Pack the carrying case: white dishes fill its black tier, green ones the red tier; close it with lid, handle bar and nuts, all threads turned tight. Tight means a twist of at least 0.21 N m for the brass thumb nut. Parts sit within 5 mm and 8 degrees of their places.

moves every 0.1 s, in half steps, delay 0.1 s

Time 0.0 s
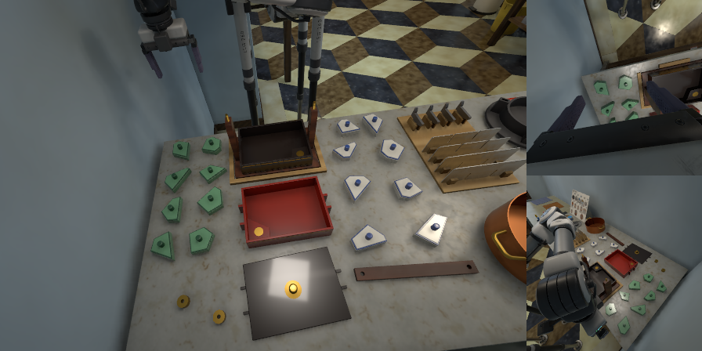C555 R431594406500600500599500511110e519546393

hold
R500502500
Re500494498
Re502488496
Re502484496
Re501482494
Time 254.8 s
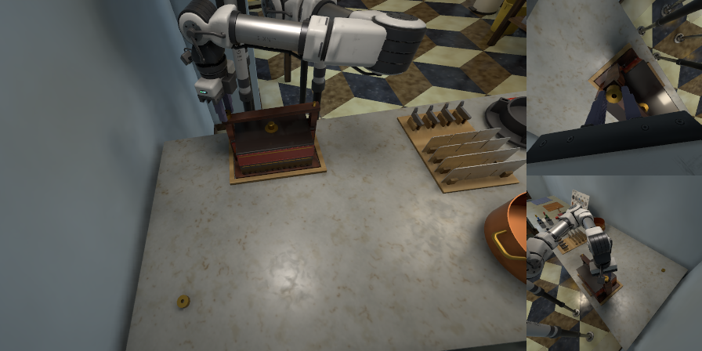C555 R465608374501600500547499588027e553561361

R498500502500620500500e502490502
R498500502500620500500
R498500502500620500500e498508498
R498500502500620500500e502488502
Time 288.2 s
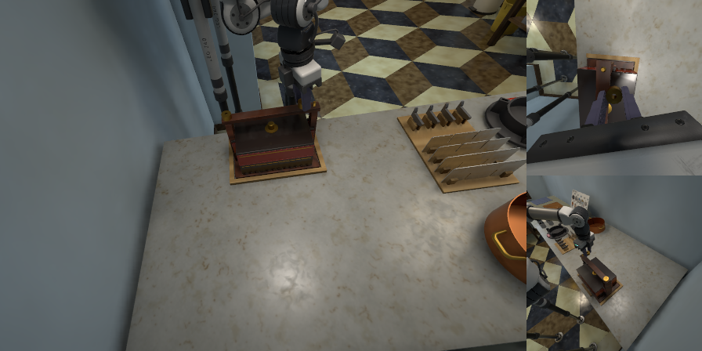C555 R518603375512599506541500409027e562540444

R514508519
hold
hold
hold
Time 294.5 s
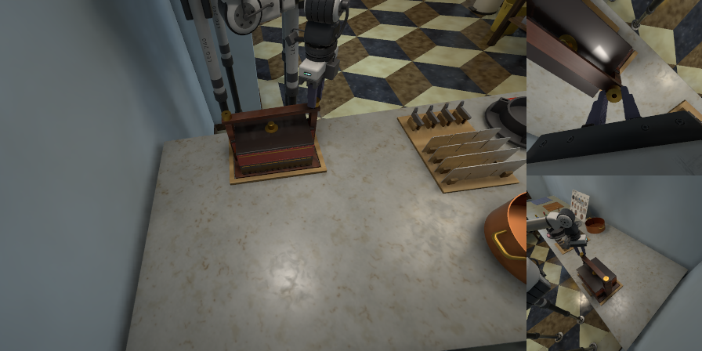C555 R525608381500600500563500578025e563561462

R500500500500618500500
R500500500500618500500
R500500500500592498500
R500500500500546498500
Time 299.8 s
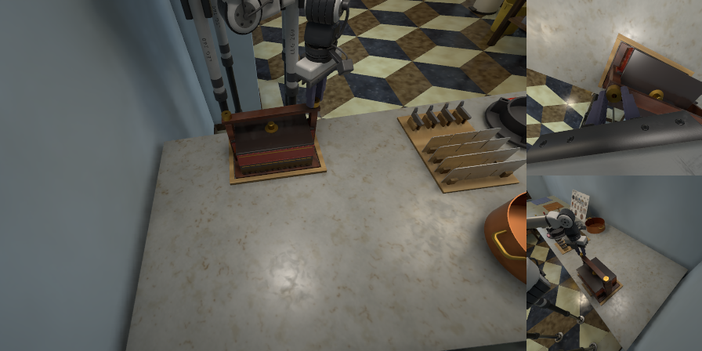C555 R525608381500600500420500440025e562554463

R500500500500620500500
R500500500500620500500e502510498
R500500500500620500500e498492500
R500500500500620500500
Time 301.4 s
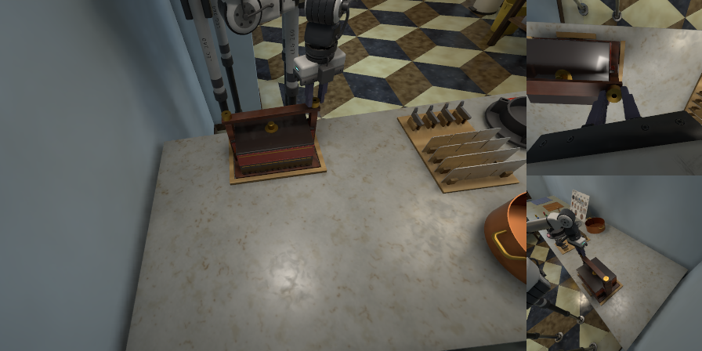C555 R525608381500600500596500527025e564564461

R500500500500572498500
hold
R502500500500504500500
hold
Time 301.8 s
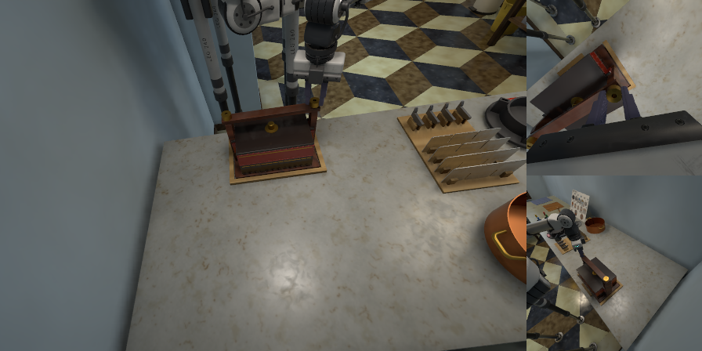C555 R525608381500600500597500474025e564568460

hold
R500500500500500500511
hold
hold
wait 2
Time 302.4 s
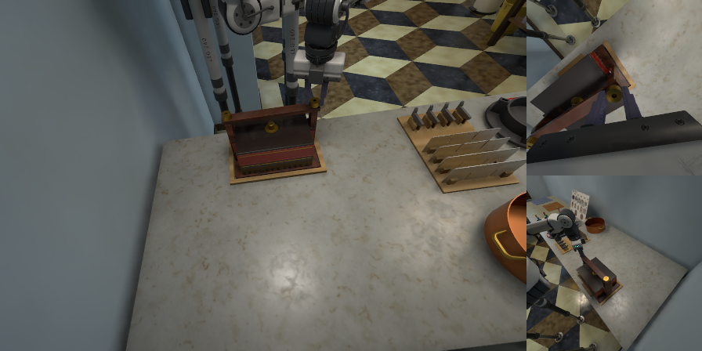C555 R525608381500600500596500474035e564568460

hold
R500500500500492500500
R500500500500450500500
R500500500500406500500
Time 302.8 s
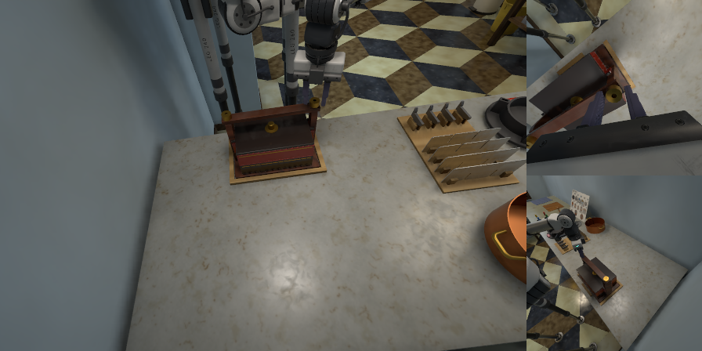C555 R525608381500600500598500480036e564568460

R500500500500386500500
R500500500500382500500e496462509
R500500500500380500500
R500500500500380500500
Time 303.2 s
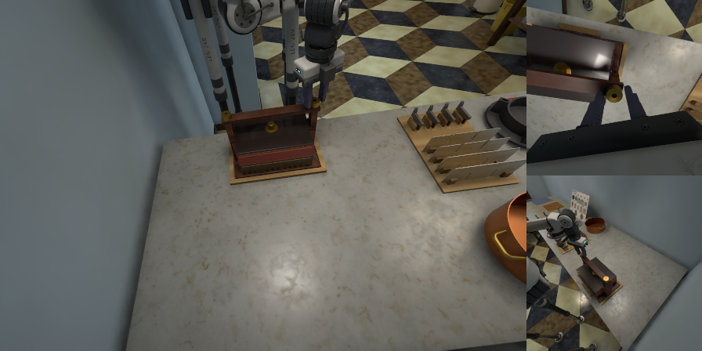C555 R525608381500600501581500559036e564562461

R500500500500380500500
R500500500498382500500
R500500500498382500500
R500500500500380500500
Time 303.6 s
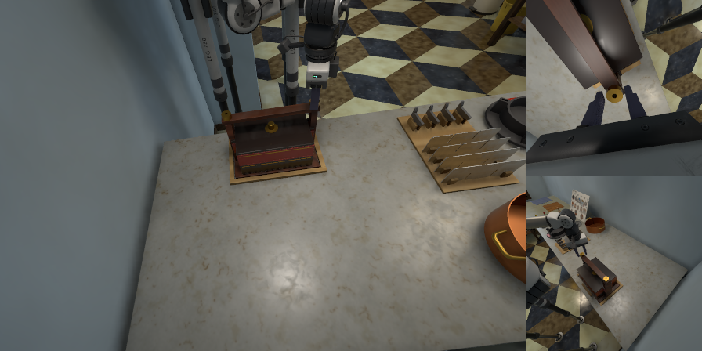C555 R525608381500600500507500600036e562554463

R500500500500380500500
R500500500498380500500e485452507
R500500500498382500500
R500500500500382500500
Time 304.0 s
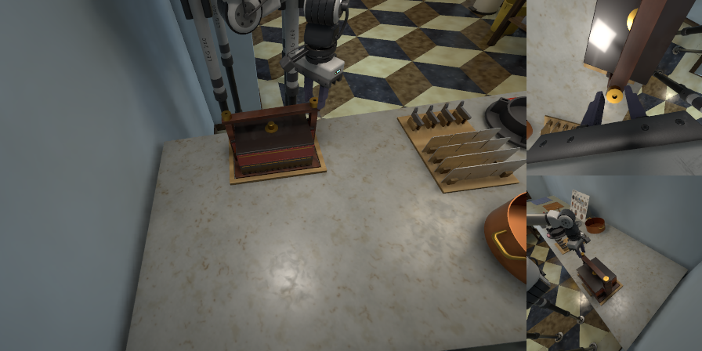C555 R525608381500600500427500568036e560545464

R500500500500380502500e496490501
R500498500498380500500e497496503
R500500500498380500500e498502502
R500500500500382500500e498496500
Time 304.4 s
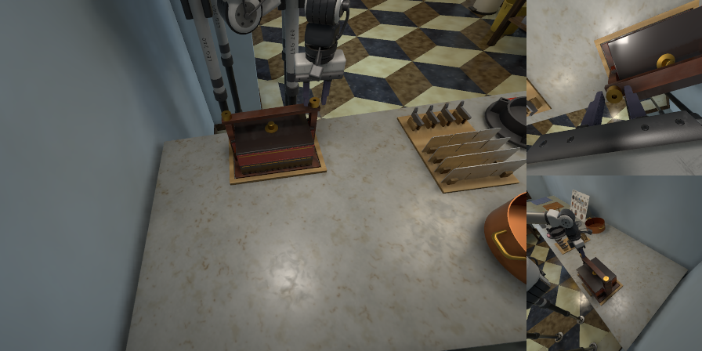C555 R525608381500600500401500488036e558540464

R500500500500382500500e500500500
R500500500500380500500e500500500
R500500500500380500500e502504500
R500500500500380500500e502504500
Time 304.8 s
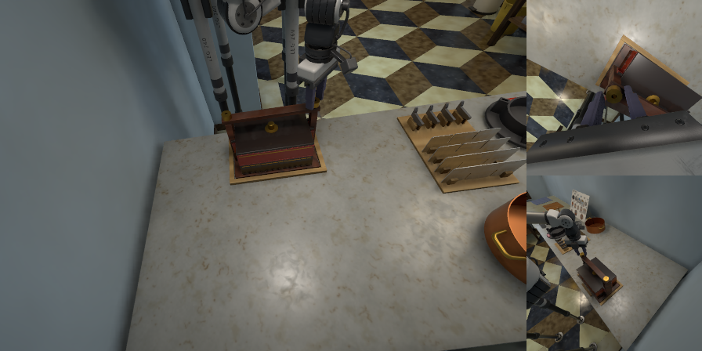C555 R525608381500600500446500416036e558539464

R500500500500380500500e498492500
R500500500500382500500e500500500
R500500500500382500500e498494500
R500500500500388500464
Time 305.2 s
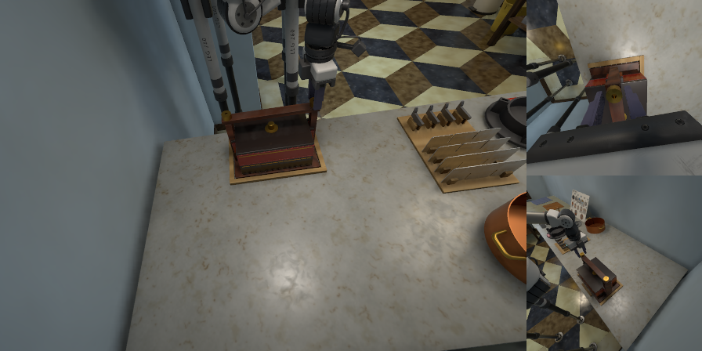C555 R525608381500600500530500405036e558539464

R500500500500428500500
hold
R500500500500496500500
hold
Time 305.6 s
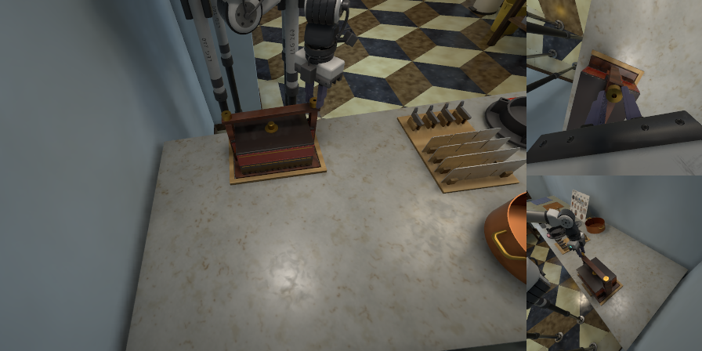C555 R525608381500600500567500426027e556535464

hold
R500500500500508500500
R500500500500550500500
R500500500500594500500
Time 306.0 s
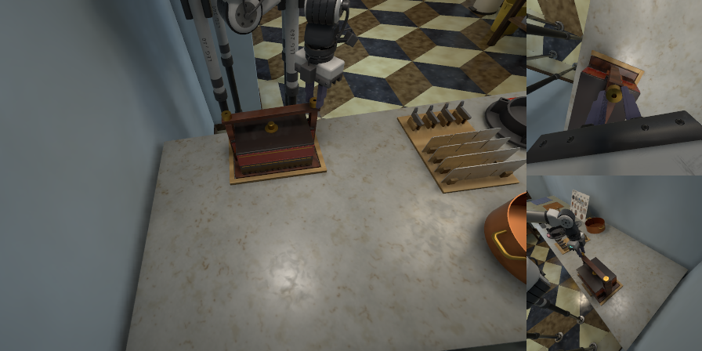C555 R525608381500600500562500422027e556535464

R500500500500614500500
R502500500500618500500e518552498
R502500500500620500500
R502500500500620500500
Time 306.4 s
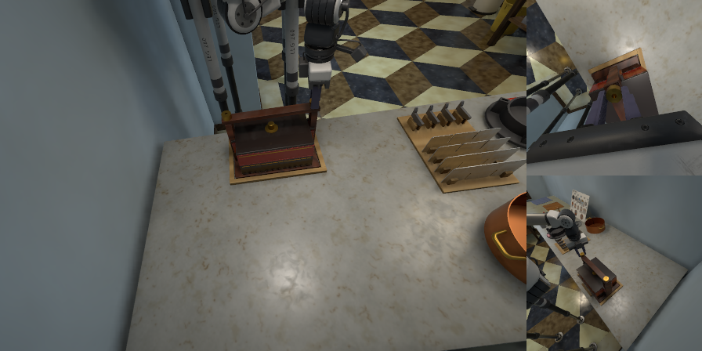C555 R525608381500600501484501401027e560544464

R500500500500620500500
R500500500500620500500
R500500500500620500500
R500500500500620500500
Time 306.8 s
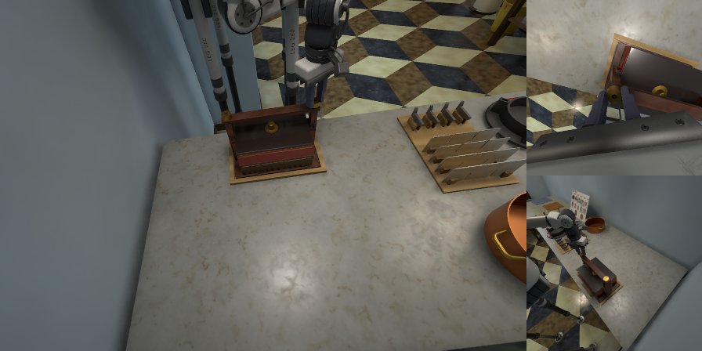C555 R525608381500600501420500440026e562553463

R500500500500620500500e507540492
R500500500500618500500
R500500500500618500500e503522497
R500500500500620500500e500500502
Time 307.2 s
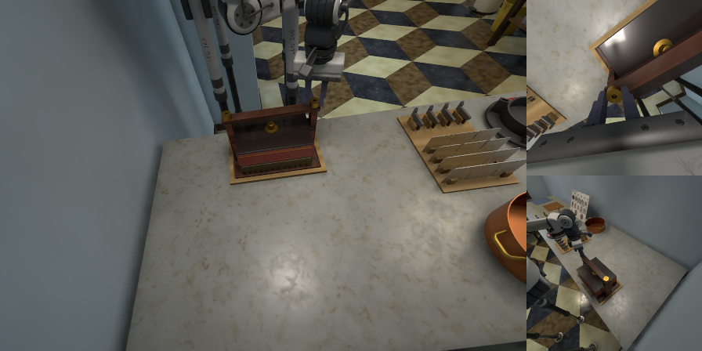C555 R525608381500600500406500534025e563561462

R500500500500620500500
R502500500500620500500e500506498
R502500500500620500500e498490502
R502500500500620500500
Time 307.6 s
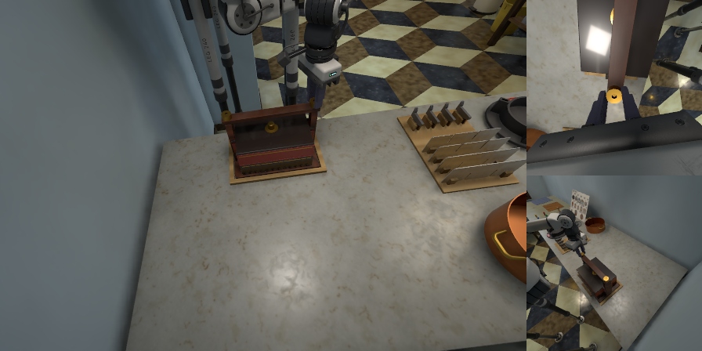C555 R525608381500600500456500590025e564563461

R502500500500620500500e500500500
R502500500500620498500e498490502
R502500500500618498500
R502500500500618498500e500504498
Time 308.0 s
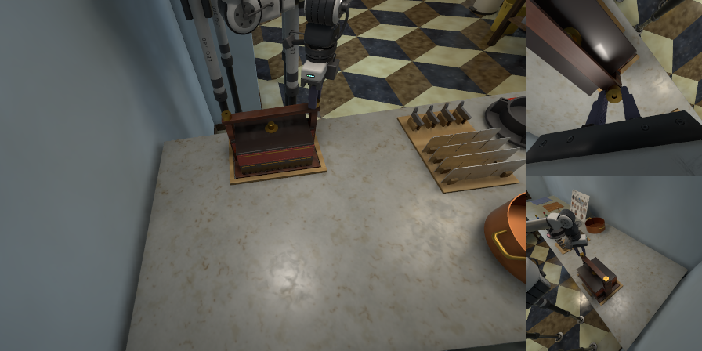C555 R525608381500600500551500586025e563561462

R502500498500620500500e498486500
R502500498500620498500
R502500498500620498500
R502500498500612500500
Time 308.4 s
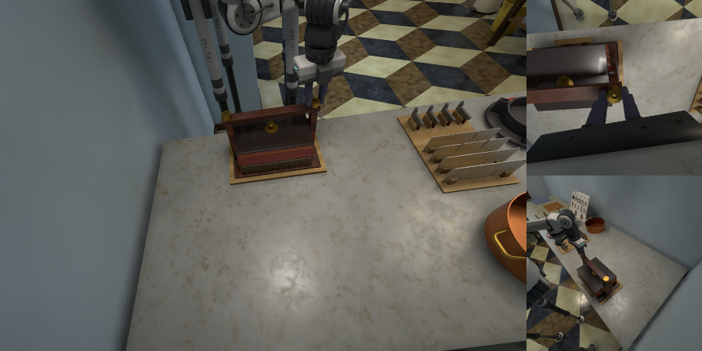C555 R525608381500600500599500515025e564562462

R502500498500572500500
hold
hold
hold
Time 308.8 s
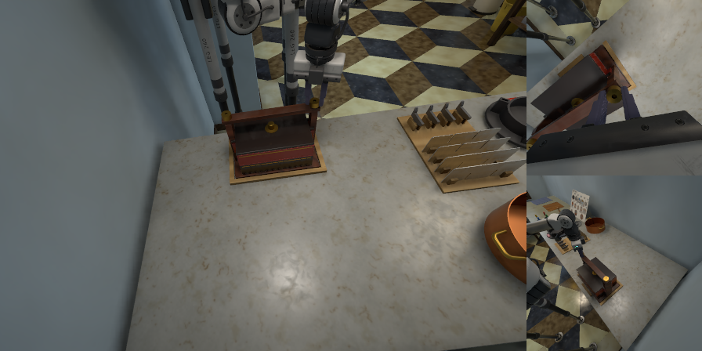C555 R525608381500600501596501473025e564566461

R500500498500500498511
hold
hold
R500500498500498500500
hold
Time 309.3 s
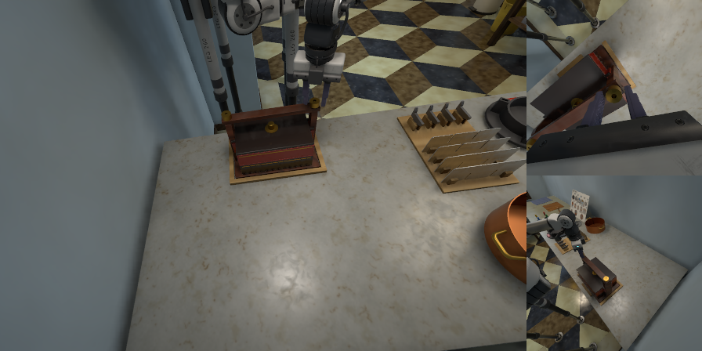C555 R525608381500600500596500472036e564566460

R500500500
R500500500500474500500
R500500500500426500500
R500500500500392500500
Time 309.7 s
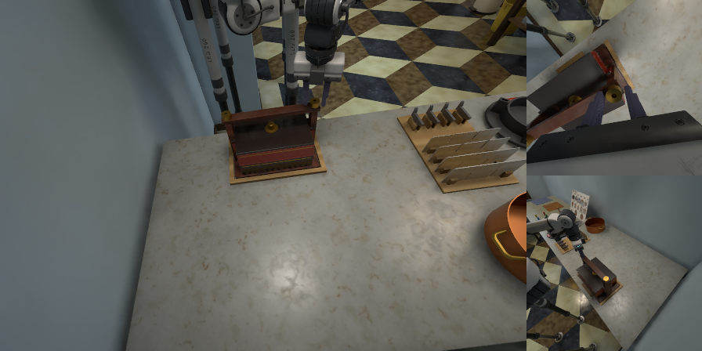C555 R525608381500600501599500487036e564566460

R500500502500382500500
R500500500498382500500
R500500500498380500500e492458510
R500500500500380500500
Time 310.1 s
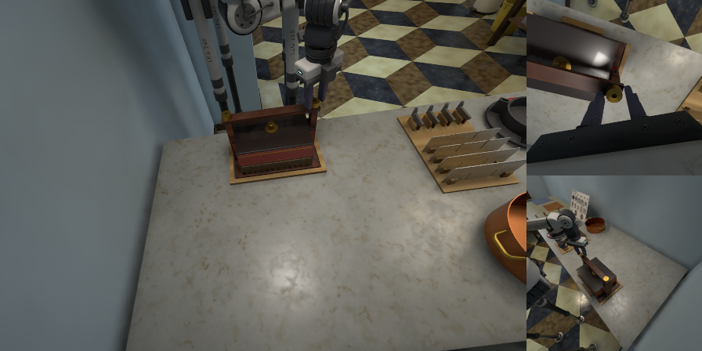C555 R525608381500600500575500567036e563559462

R500500500500380500500
R500500500500380500500
R500500500498380500500
R500500500498380500500
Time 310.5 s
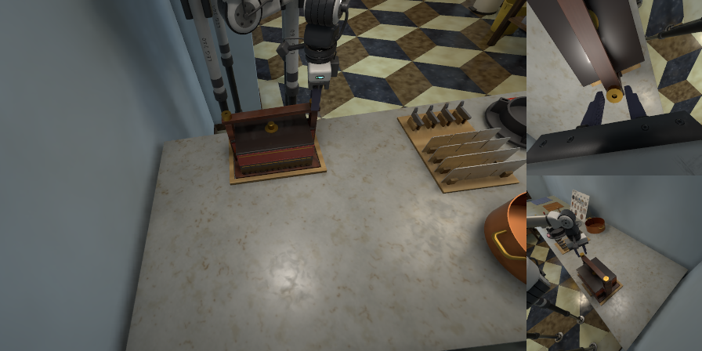C555 R525608381500600501496499600036e561550463

R500500502500380502500
R500500500500380502500
R500500500500382500500e488466503
R500500500500382498500e496488501
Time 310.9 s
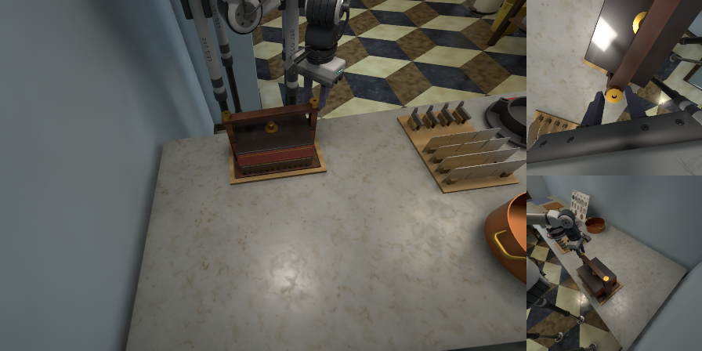C555 R525608381500600501420499560036e559541464

R500500500498380500500e498500502
R500500498498380500500e502506502
R500500500500380500500e498494500
R500500500500380500500e500502500
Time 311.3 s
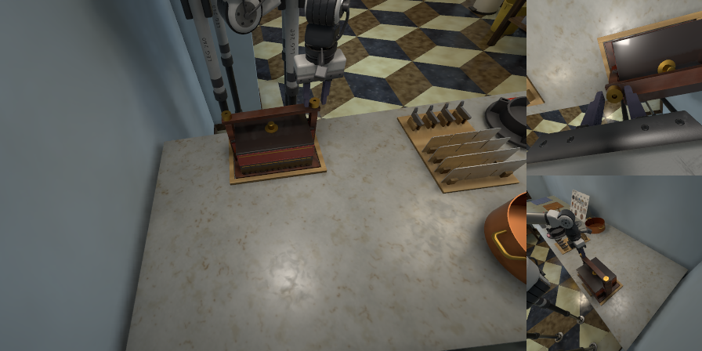C555 R525608381500600500403500477036e558540464

R500500500500380500500e498494500
R500500500500380500500e502504500
R500500500500380500500e500498500
R500500500500380500500e502508500
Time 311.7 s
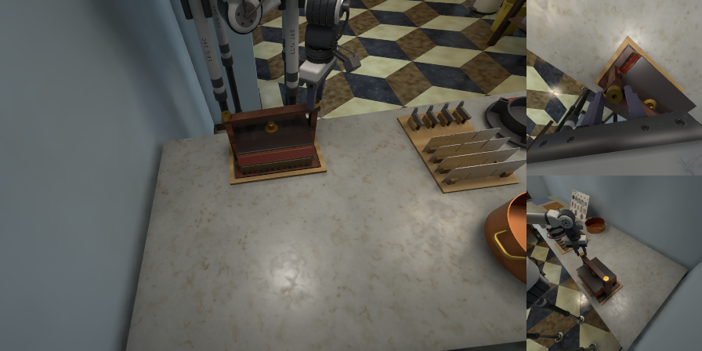C555 R525608381500600500456500410036e558539464

R500500500500380500500e500500500
R500500500500382500500
R500498500500382500500e494484499
R498500500500406500464e502504500
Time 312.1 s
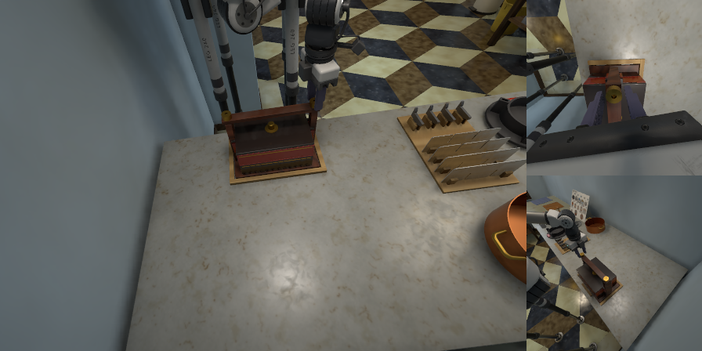C555 R525608381500600500541500409036e557538464

R500500500500452500500
hold
hold
hold
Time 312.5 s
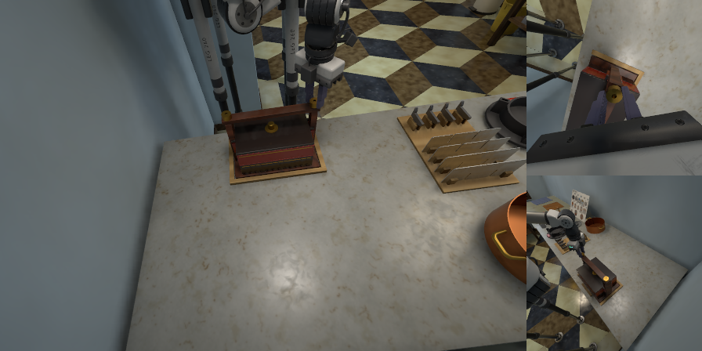C555 R525608381500600500568500427028e558538464

hold
R500500500500526500500
R500500500500574500500
R500500500500608500500e516548497
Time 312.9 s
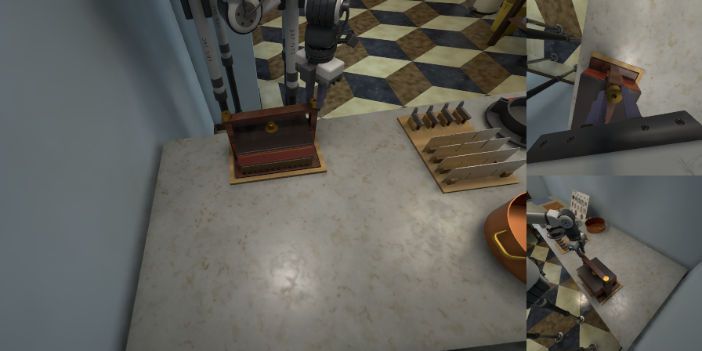C555 R525608381500600500557500418027e558539464

R500500500500618500500
R500500500500618500500
R500500500500620500500
R500500500500620500500
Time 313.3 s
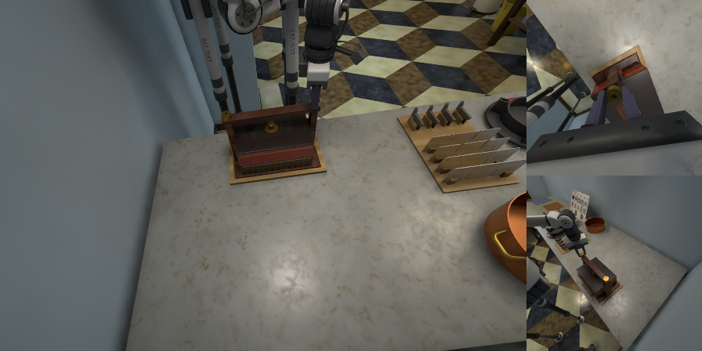C555 R525608381500600500474500403027e561548464

R500500500500620500500
R500500500500620500500
R500500500500620500500e507540492
R500500500500618500500
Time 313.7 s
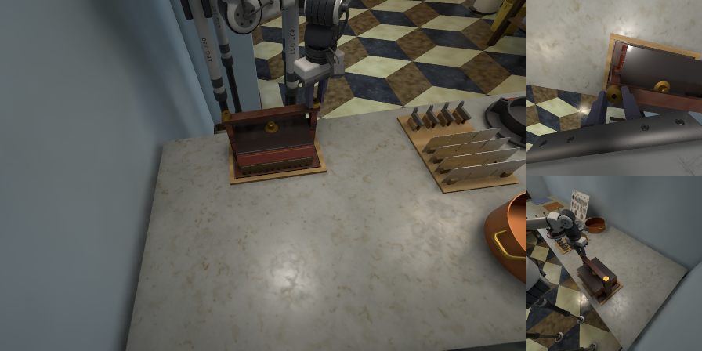C555 R525608381500600500414500449027e563556463

R500500500500618500500
R500500500500620500500e502508498
R500500500500620500500e500496502
R500500500500620500500
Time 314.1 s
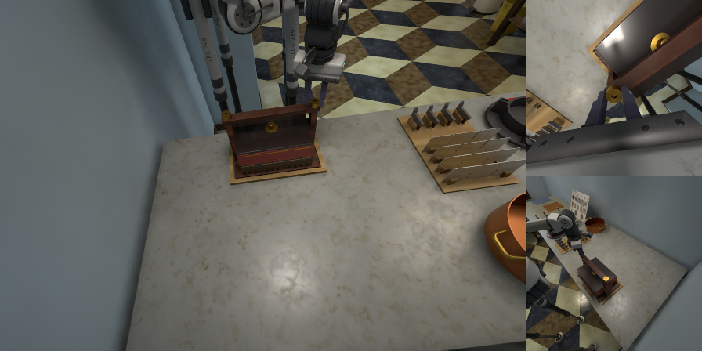C555 R525608381500600500410500544027e564562462

R500500500500620500500e500500502
R500500500500620500500e499490504
R500500500500620498500
R500500500500620498500e500502498
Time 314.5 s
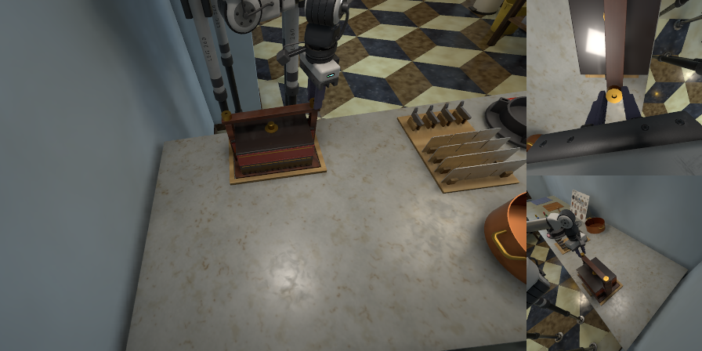C555 R525609381499600500476500597027e563561462

R500500500500620500500e498490502
R500500500500620500500
R500500500500620500500e500506498
R500500500500620500500e498490500
